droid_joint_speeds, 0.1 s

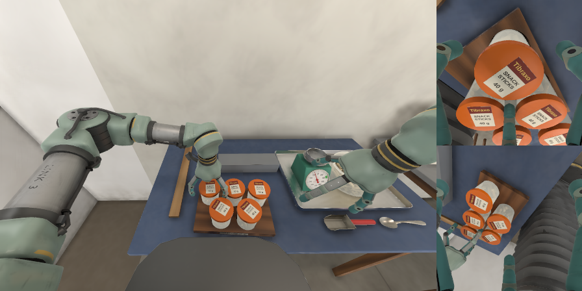R joints 104 79 -81 139 -108 103 36, 338 -292 1022, 21 22 -95, -97 13 -18, 142, tips 0 -83 146, 71 41 147, -71 41 146. L joints 95 19 -102 107 -117 94 54, 439 32 881, 0 0 -100, 100 -9 0, 119, tips 0 67 147, 59 -33 147, -59 -33 147. Torso joints 324. Base. Head 0 40. Camera 110 -2 1368, 76 0 -65, 0 -100 0

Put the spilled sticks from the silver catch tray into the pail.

[0.00, 0.00, 0.00, 0.00, 0.00, 0.00, 0.00, 0.00, 0.000, 0.000, 0.000, 0.000, 0.000, 0.000, 0.000, 0.000, 0.000, 0.03, 0.00, 0.01, 0.00, 0.02, 0.02, -0.01, 0.16, 0.000, 0.000, 0.000, 0.000, 0.000, 0.000, 0.000, 0.000, 0.000, 0.000, 0.000, 0.000, 0.00, 0.00, 0.00]
